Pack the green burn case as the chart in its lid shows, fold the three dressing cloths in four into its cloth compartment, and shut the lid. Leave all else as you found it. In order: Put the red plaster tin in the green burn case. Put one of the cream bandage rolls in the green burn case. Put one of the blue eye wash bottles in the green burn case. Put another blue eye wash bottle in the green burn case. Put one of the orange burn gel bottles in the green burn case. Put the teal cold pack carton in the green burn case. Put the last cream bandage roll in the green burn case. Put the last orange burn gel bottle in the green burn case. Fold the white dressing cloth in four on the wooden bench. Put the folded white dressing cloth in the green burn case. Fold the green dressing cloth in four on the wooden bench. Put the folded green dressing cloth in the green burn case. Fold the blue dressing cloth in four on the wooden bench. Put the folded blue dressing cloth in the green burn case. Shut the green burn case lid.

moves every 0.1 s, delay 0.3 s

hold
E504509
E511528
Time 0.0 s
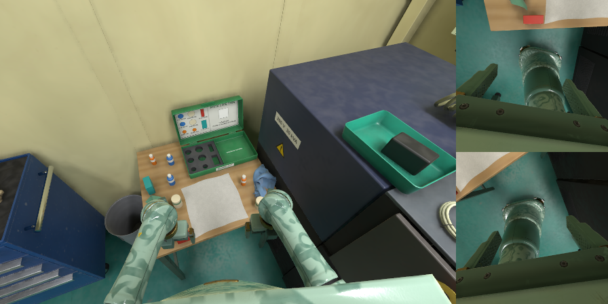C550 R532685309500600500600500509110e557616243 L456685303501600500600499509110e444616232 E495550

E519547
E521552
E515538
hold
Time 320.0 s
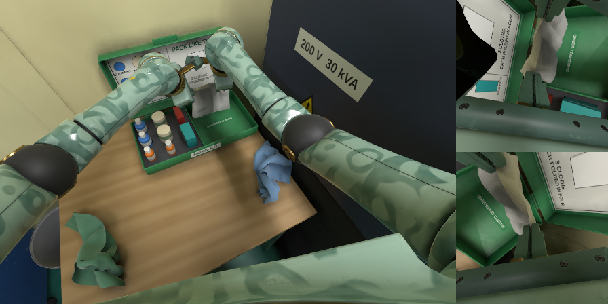C556 R493615396491585552482448583003e536576307 L470616386518577562536553423002e426572288 E489556

hold
hold
R500501500 L500501500
R500502500 L500502500
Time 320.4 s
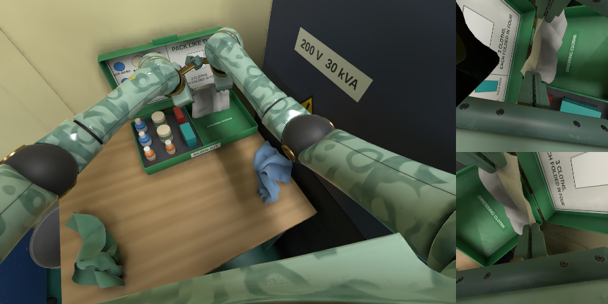C556 R493616396491585552482448583003e536576307 L470616386518577562536553423002e426572288 E489556

R500505500 L500505500
R500507500 L500507499
R500510500 L500510499
R500511500 L500511500
R501511498 L500511499
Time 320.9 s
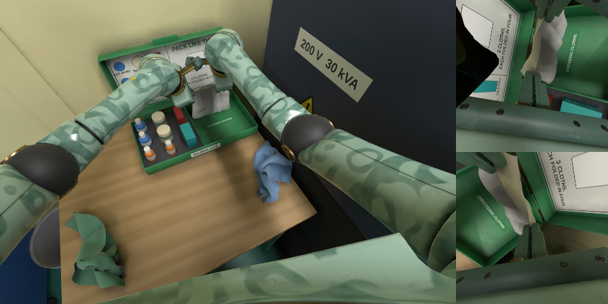C556 R493617397491585552482448583003e536576307 L470617386518577562536553423002e427572288 E489556

R501510497499499499500 L501510497499499499500
R502508495498498498500 L502508495
R503506493498497497500 L504507493498499499500
R505506490498497496500 L504506490498499499500
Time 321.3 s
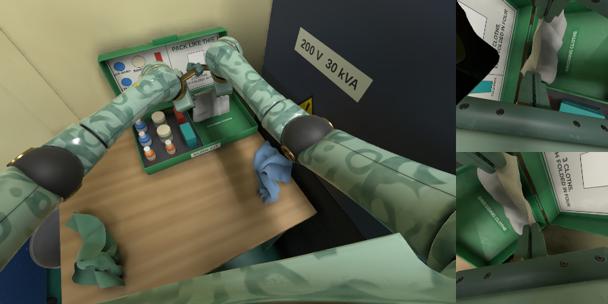C556 R493621396491585551482448583003e536576307 L470622386518577561536553423002e428573287 E489556

R505505489497497496500 L505505489498499499500
R505506488497497496500 L505505489498499499500
R505506489497497496500 L505505490498499499500
R505507490497497496500 L505506490499499499500
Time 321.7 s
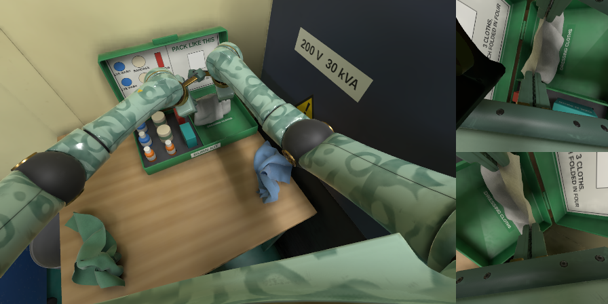C556 R494625393493587548476451584003e537579305 L471625383518578560538550423002e427576286 E489556

R505507491497497497500 L504507490499499499500
R505508491497497497500 L504508491499498499500
R504508491497497497500 L504508491499498499500
R504509491497497497500 L505507492
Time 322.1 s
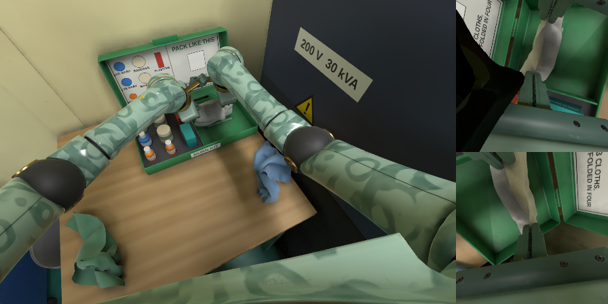C556 R496627389495589545470456585003e538581304 L473627379519579558540548422002e427578284 E489556

R505509491497498498500 L504508491500499499500
R505508491497498498500 L505508491500498499500
R505508491497498498500 L505508492
R504509491497499498500 L505509492499499499500
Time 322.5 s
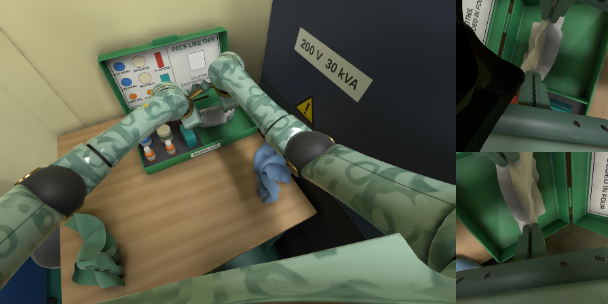C556 R498632385497592540464462585003e539583303 L475631375518580558542547422002e427582282 E489556

R504510492497501498500 L504509491498500499500
R504509492497502499500 L504509491497501499500
R504509492497503500500 L505509492496501500500
R504510492497503500500 L505509492496501500500
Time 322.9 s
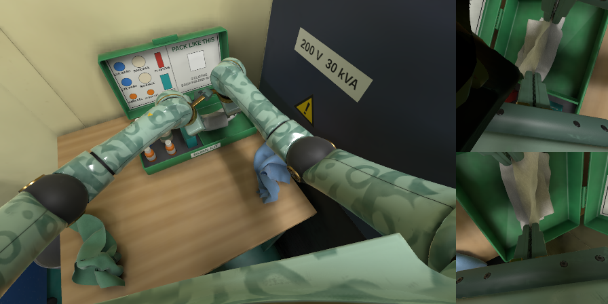C556 R500635382499593537462466586003e540585302 L477635372518580558545546423002e427584280 E489556

R504510492497503500500 L505509491496502500500
R504509492497503500500 L504510491496502499500
R504509492497504500500 L504509492496502499500
R503509493497503500500 L504508493496502500500e501499501
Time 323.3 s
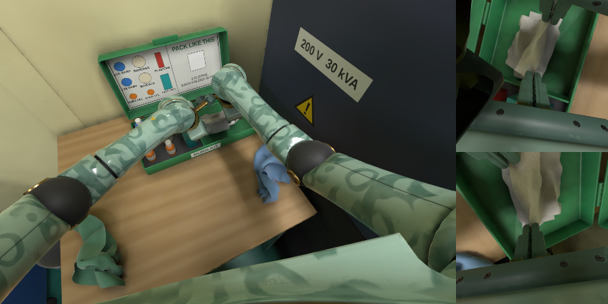C556 R502640379501595532465470589003e540587300 L479639368520583553544541420002e428585279 E489556

R503507494498502500500 L504507493497501500500e500499501
R502505496498502500500 L503505495498501500500
R502503497 L502503496
hold
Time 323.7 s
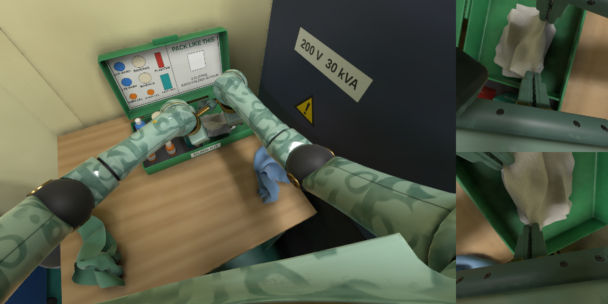C556 R503643376502596528469474591003e540588299 L480643366521585548542537417002e429585279 E489556

L500500499
hold
hold
R500499499500500500510 L500499500500500500510
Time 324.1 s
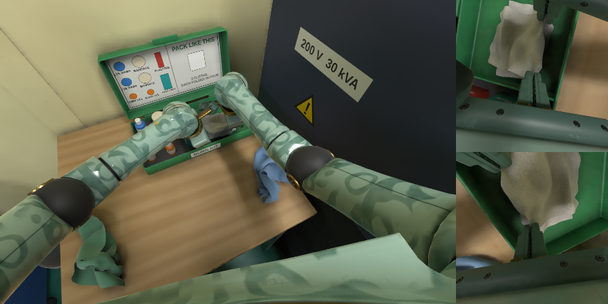C556 R504645375502596527470475592003e540588299 L481644364522586546541535416002e429585279 E489556

R500499499500500500504 L500499500500500500505
R500499499500500500505 L500499499
hold
R501499499500500500505 L500499499500500500509
R501498498 L501498499
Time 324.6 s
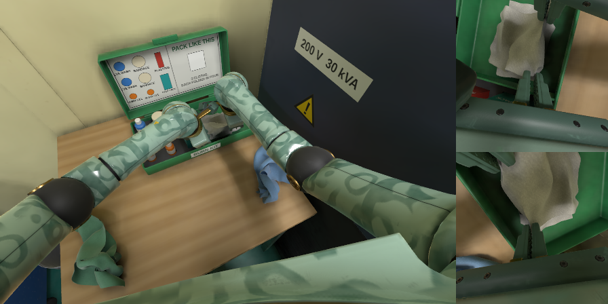C556 R504645375502596527470475592004e540588299 L481644364522586546541535416004e429585279 E489556

R501498498500500500504 L501498498500500500504
L501498498
R501498498 L501498498
R501497497 L501497498
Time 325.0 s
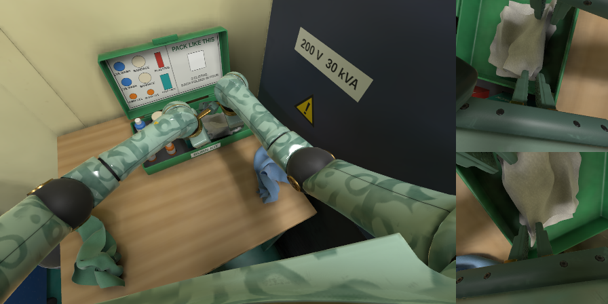C556 R504644374502596526470475592018e540589298 L481644364522586546541535416018e429585279 E489556

R502496497 L500496497
R502494496 L501494496
R502491495500500500504 L501491494500500499505
R503488494501499501500 L501488493
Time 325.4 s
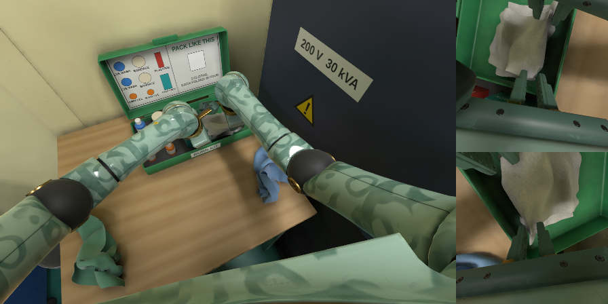C556 R504643373502596526470475592018e540590298 L482643363522586546541535416018e428585279 E489556

R504484492501498501504 L500484491500500500503
R505481491501496501500 L500482489
R504478490502495502504 L500479488500501500504
R504476490502494502500 L498477487
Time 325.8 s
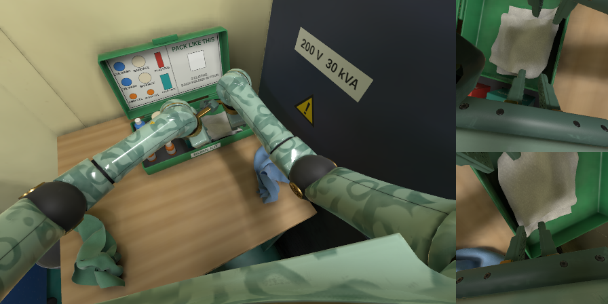C556 R505640371501596527470474592026e542592296 L482639361522586546541535416026e426586278 E489556

R504476490502494502500 L498476487
R504479491501495501500 L498479488
R504484493501496501500 L499484491499501500500
R502488495501497501500 L500489494
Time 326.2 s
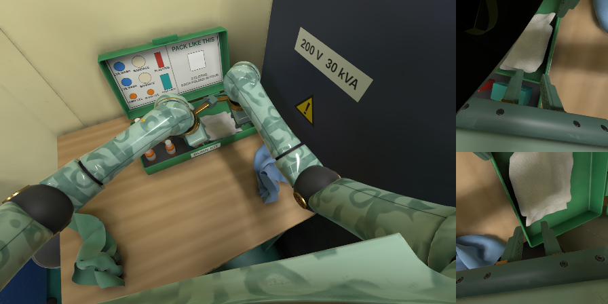C556 R507630368497595530464471589030e544596292 L481630356523586546540535416030e420586277 E489556

R501493497 L500493496
hold
hold
hold
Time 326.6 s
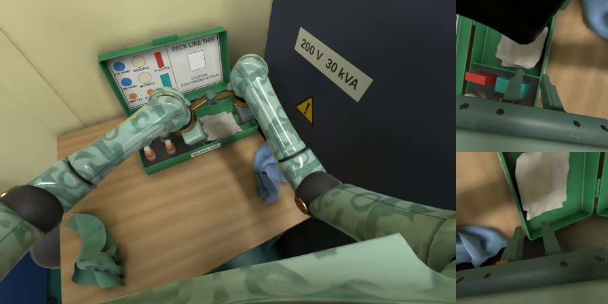C556 R508624365493595531460469586030e545598289 L481624352523586546540534415030e417585276 E489556

hold
B497500505
B489501519
B479502537
B471502549
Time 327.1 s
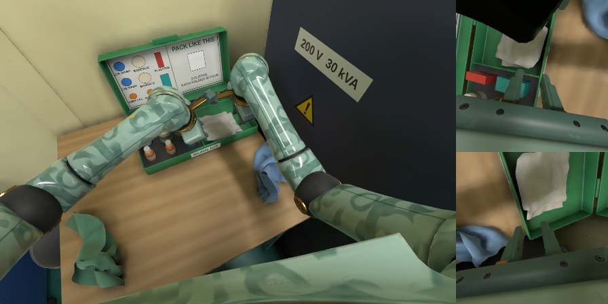C556 R508624365494595531460469586030e545598289 L481624352523586545540534415030e417584276 E489556

B471502550
B477501540
B487501522
B493505511
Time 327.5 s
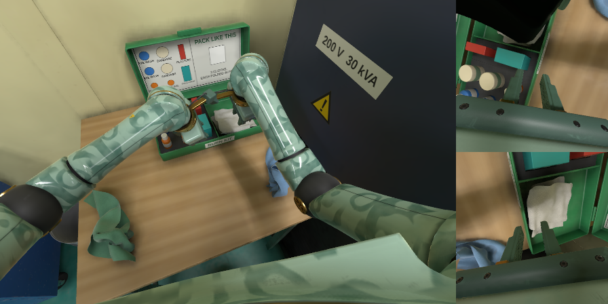C556 R508624365494595531460469586030e546598291 L481624352523586545540534415030e418584280 E489556

B491513511
B485522519
B480530525
B477534528
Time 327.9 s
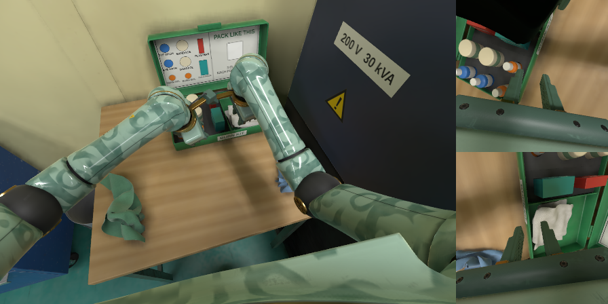C556 R508624364493595531460469586030e544598288 L481624351523586545540534415030e416584275 E489556

B477533528
L501500500 B481528525
B487520518
L502500501500500500500 B493510509
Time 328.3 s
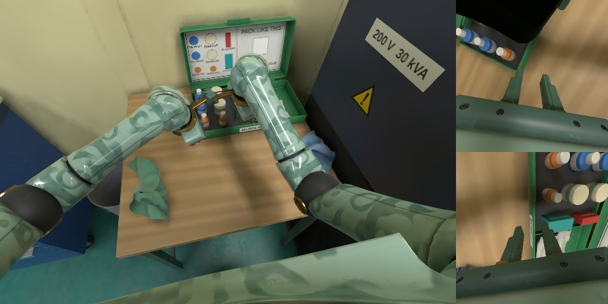C556 R508624365494595531460469586030e547598291 L481624352523586545540534415030e419584279 E489556

hold
hold
hold
hold
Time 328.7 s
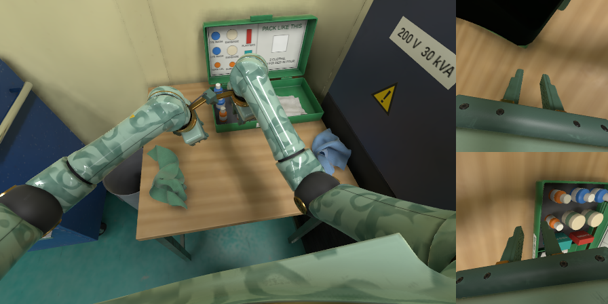C556 R508624365494595531460469586030e545598290 L481624352524586546540534415030e417585276 E489556

hold
hold
hold
R500494499e501495500 L500494499e501496499
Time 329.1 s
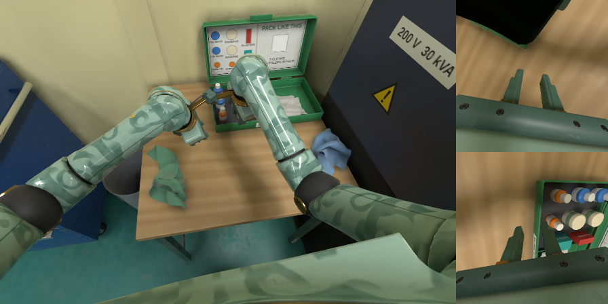C556 R508624365494595531460469586030e545598290 L481624352523586545540534415030e417585277 E489556

R500486499e501486500 L500486499e502487498
R500477500e501477500 L500477500e502479497
R500473499e501474500 L500473499e502475498
R500474499e501475500 L500474499e502476498
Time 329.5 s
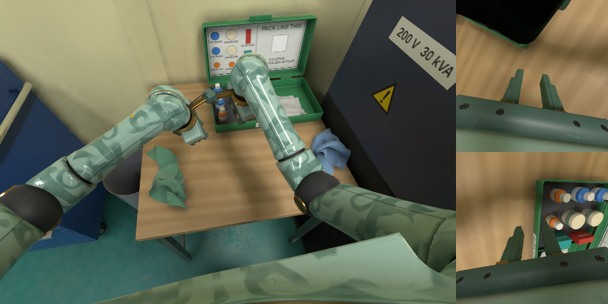C556 R508623365494595531460469586030e545598290 L481623352523586545540534415030e417585276 E489556

R500477500e502476500 L500476500e503477498
R500480500e503476500 L501480500e503479497
R500483500e504477499 L501484500e504480496
R500490499e505482499 L500490499e504485496
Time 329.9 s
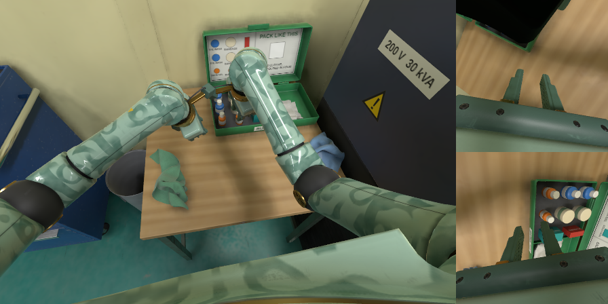C556 R508622368494595531460469586030e544596293 L480621355523586545540534415030e417583278 E489556

L499497499
hold
R500500500
hold
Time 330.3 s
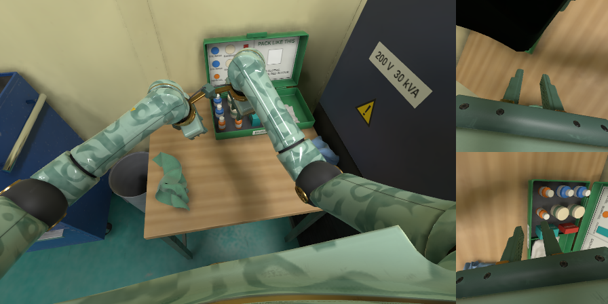C556 R507624370494595531460469586030e545596294 L480624357523586545540534415030e418584279 E489556

R500498500500500500504
R500499497500501501500 L499499498
R500501492499502502504 L497500497501501499503
R499503484498504504500 L492501494501502498500
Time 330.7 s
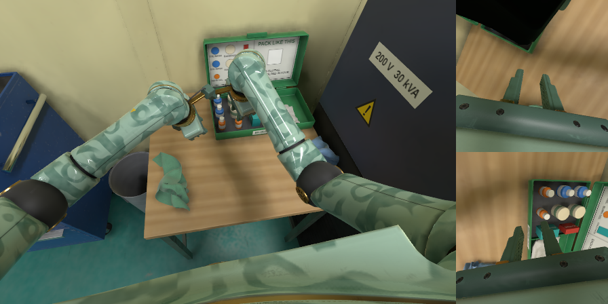C556 R507624369494595531460469586030e546595294 L480624357523586545540534415030e418584278 E489556

R498505477497506506503 L488502490501504498500
R497507469496508507500 L484503486502505497500
R497508464495509509504 L481504484503506496500
R497509461494510510500 L479504484503506496500
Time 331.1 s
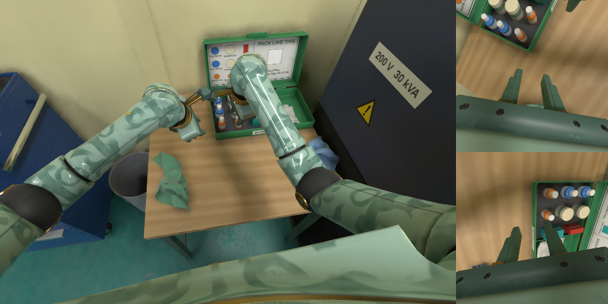C556 R507625364490595529466469589041e545599289 L477624354526585546538534414033e414585276 E489556

R497509460494510510504 L479505484502506496503
R497509459494510510500 L480505483502506496500
R497509460494510510500e503513465 L479504483502506496500
R495510460493511510500e509511467 L479504483502506495500
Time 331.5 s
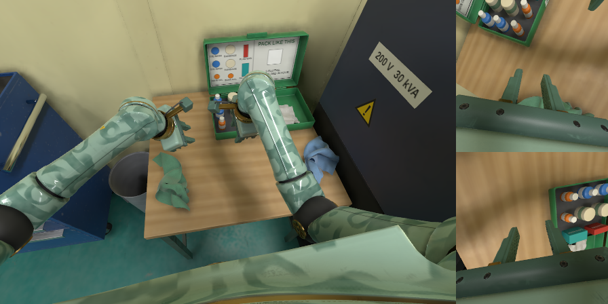C556 R506628350482595525481472594049e544605279 L470626349534582547533536413033e406587269 E489556

R493511461494511510500e511510467 L479505484503506495500
R490513464495510510500e513509467 L479505484503506496500
R486516466495510511500e519508470 L478505483502506496503
R481518468496510511500e519505472 L479504483502506496500
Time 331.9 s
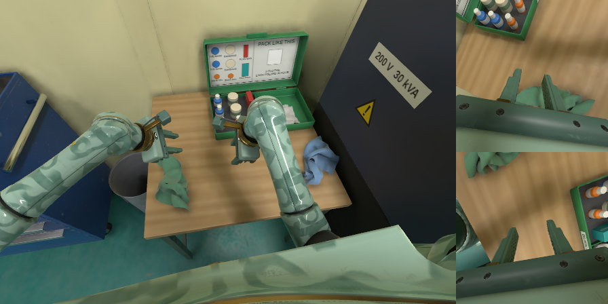C556 R503633332470593521502479598049e546611261 L460628341544577546528537411036e393587257 E489556

R476520470497510511500 L479504483502506496500
R474521471497510511500 L479505483502506496500
R473522472497510512500 L479505483502506495500
R474521472498510512500e508499471 L479505482503506495500
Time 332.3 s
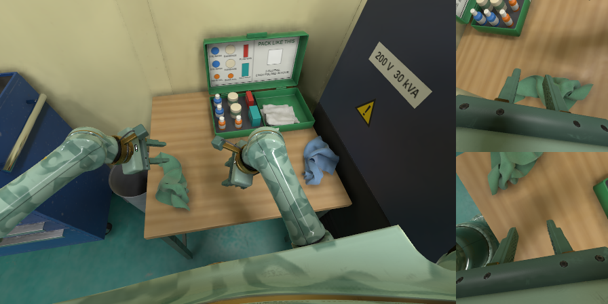C556 R496640318459589521519486597049e552614248 L451630334552573544522539410039e385584248 E489556

R474521472498510511500e513498476 L479504482503506496500
R476520474498510511500 L480503484502506496500
R479518478498509510500 L483503487502505497500
R484514483499507507500 L487503490502504497500
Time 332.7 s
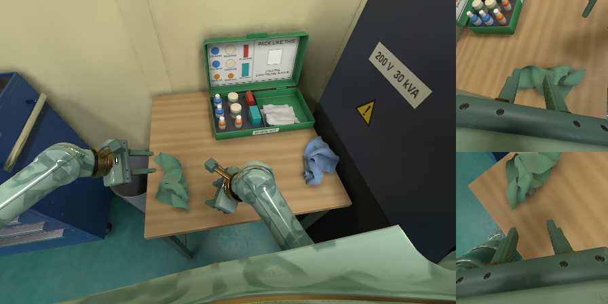C556 R485649307449582525535493594049e555613236 L442632327560568542517541410039e379581239 E489556

R489509488499504505500 L491502493501503498500
R494504493500502503500 L495501496
R498502497
hold
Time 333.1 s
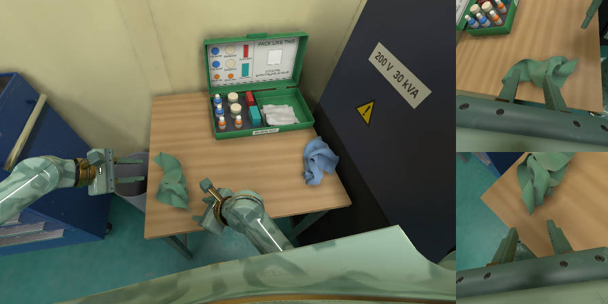C556 R478655300444577529544499590049e555612230 L437634323565564540514542410039e377580235 E489556

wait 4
R500500501 L500500499
hold
R500500500
hold
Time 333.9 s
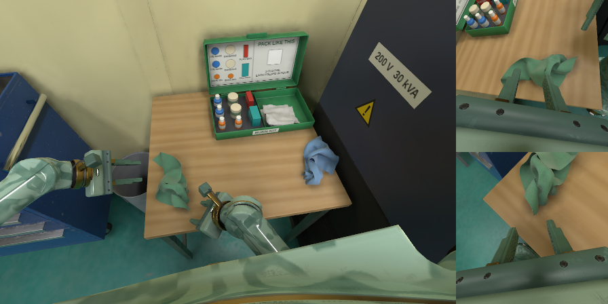C556 R477656299442576529545500589049e555612228 L436634322566564540513542410039e377580234 E489556

hold
R498501501500500501497
R497504502500500501495
R495507503500500501500e502502509
R492509504501500501496e502503511
R490512506501500502500
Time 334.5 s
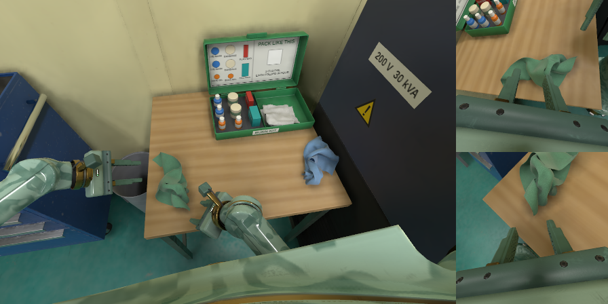C556 R477656299442576529545500589048e555612228 L436634322566564540513542410039e377580234 E489556

R489513507501500503500
R489513507501500503500
R489512506502500502500
R490511505501500502500 L500500500
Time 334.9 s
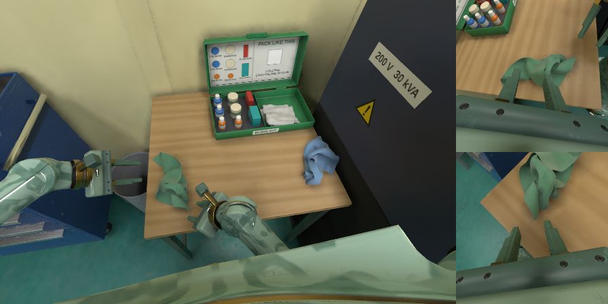C556 R474660301441575530545500589040e555613232 L436634322566564540513542410039e377580234 E489556

R492509504e499501512
R494507503e502501512
R495506503e502501511
R496505502
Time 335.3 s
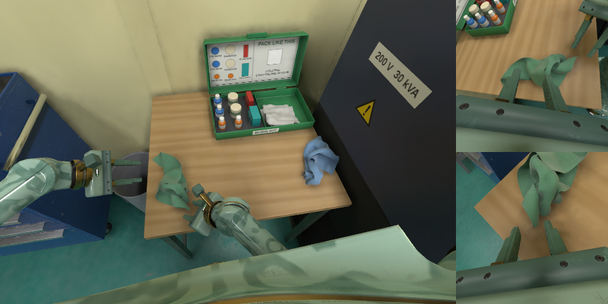C556 R469666304438572531545500589040e553614238 L436634322566564540513542410039e377580234 E489556

R497504502
R497503500
R498502500
hold
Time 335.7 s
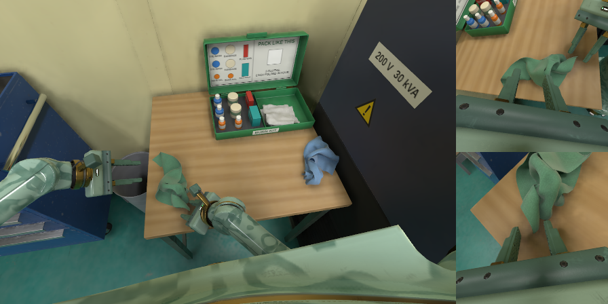C556 R467668305438572531545500589040e553614241 L436634322566564540513542410039e377580234 E489556

hold
hold
R500499500501500500493
hold
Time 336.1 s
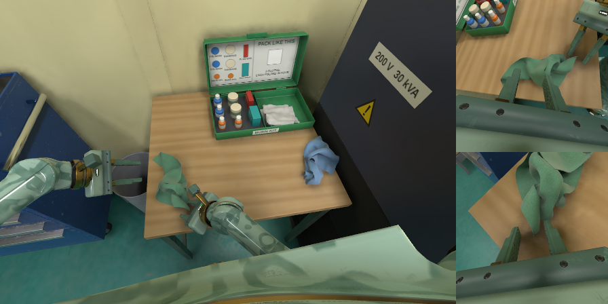C556 R466669305438572531545500589040e553614242 L436634322566564540513542410039e377580234 E489556

R500500500500500500500
hold
R500500500500500500494
hold
hold
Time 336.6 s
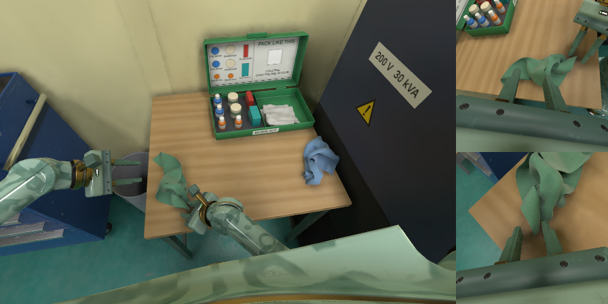C556 R466669305438572531545500589033e553614242 L436634322566564540513542410039e377580234 E489556

R501499500
R501499500500500500493
hold
R500500500
hold
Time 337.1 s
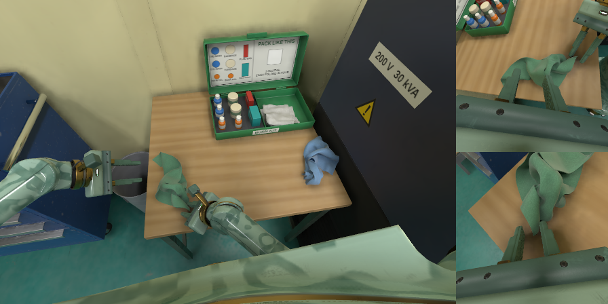C556 R466669305438572532545500589020e553614242 L436634322566564540513542410039e377580234 E489556

R500500500500500500494
hold
hold
hold
R501499501
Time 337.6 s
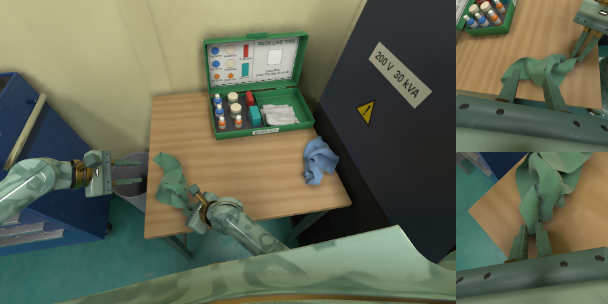C556 R466669305438572532545500589014e553614242 L436634322566564540513542410039e377580234 E489556

hold
hold
R500500500
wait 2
R500500500500500500497
hold
R500499500500500500497
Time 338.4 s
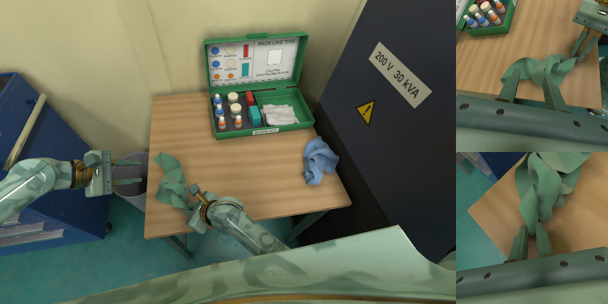C556 R466669306438572532545500589014e553614242 L436634322566564540513542410039e377580234 E489556

hold
R500500499500500500497
R500500499
hold
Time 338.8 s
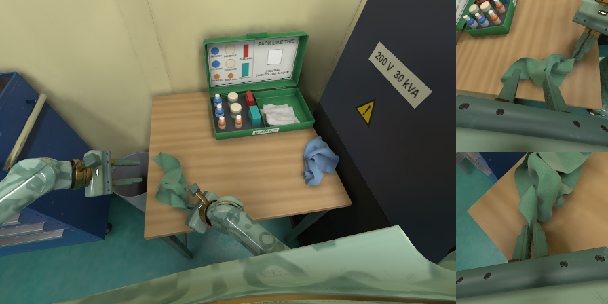C556 R466669306438572532545500589007e553614242 L436634322566564540513542410039e377580234 E489556

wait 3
R501496501
R501491501501499499500
R501485502501499497500
R501479503502498496500
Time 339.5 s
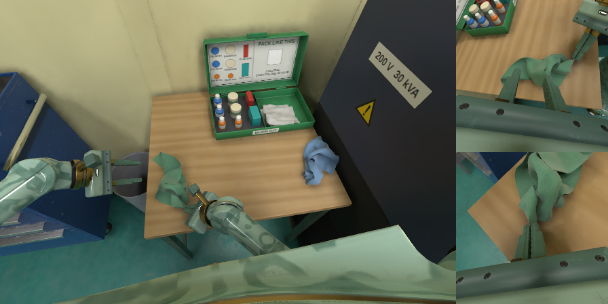C556 R466669306438572532545500589002e553614242 L436634322566564540513542410039e377580234 E489556

R501472505502497495500
R502469505503497494500e502500509
R502467505503497494500e501500512
R502467506503497494500e497500510
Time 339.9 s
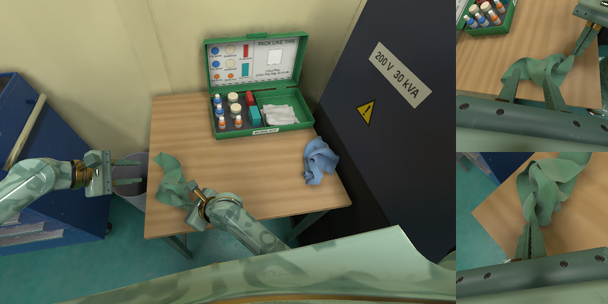C556 R466663306440573532544497590002e552614241 L436634322566564540513542410039e377580234 E489556

R501467505503497494500e496500514
R502466506503497494500e496499516
R503466507504497494500e494499513
R504465508505496495500
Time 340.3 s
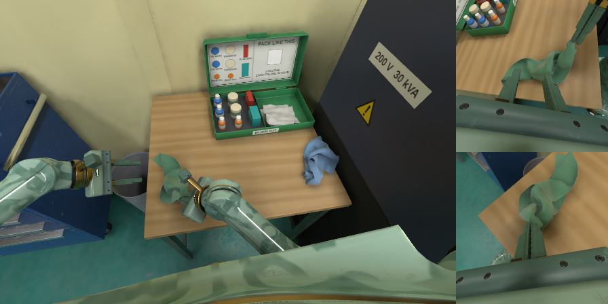C556 R467650309445577532539490592002e552614244 L436634322566564540513542410039e377580234 E489556

R505464508507496496500
R507462510509496497500
R508462511510495497500
R509461512511495497500
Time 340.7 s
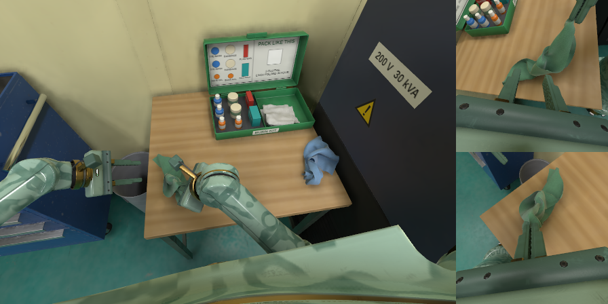C556 R469634312450579535533480592002e549613251 L436634322566564540513542410039e377580234 E489556

R509461511511495498500
R509461511511495498500
R509461511511495498500
R509460512511495498500
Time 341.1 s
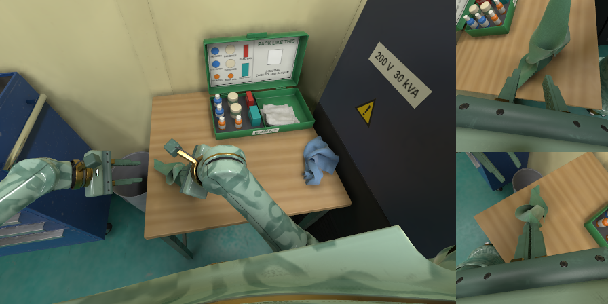C556 R471620316450576542526467591002e548613254 L436634322566564540513542410039e377580234 E489556

R509461512511495498500
R509461511511495498500
R509460511512495498500
R509460511511495498500
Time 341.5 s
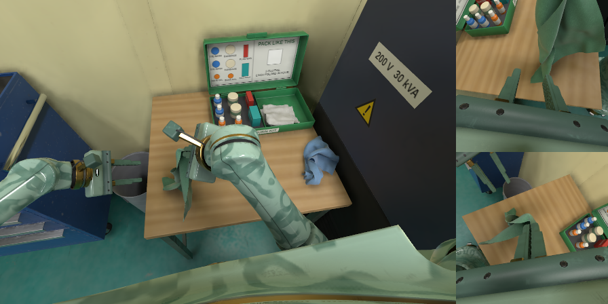C556 R475604321449570549518453586002e546612260 L436634322566564540513542410039e377580234 E489556

R509460511511495497500
R508461511511496498500
R507465510510496498500
R507470508509496498500
